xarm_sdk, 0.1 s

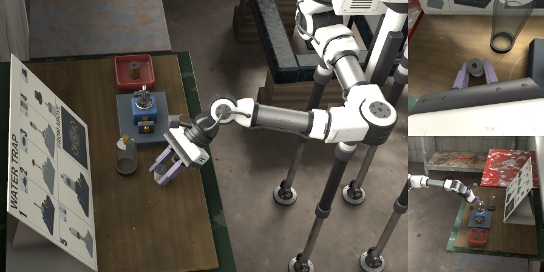R 686 395 32, 67 34 -67, 45 -89 0, 32. Base. Camera 768 1371 1338, -12 -64 -76, -99 9 7
arm.set_servo_cartesian([686.0, 395.0, 31.9, -179.9, -48.2, 26.6])
arm.set_gripper_position(245)
base.move(0.0, 0.0, 0.0)

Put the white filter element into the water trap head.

arm.set_servo_cartesian([686.1, 395.1, 32.2, -179.9, -48.1, 26.6])
arm.set_gripper_position(124)
base.move(0.1, 0.1, 0.0)
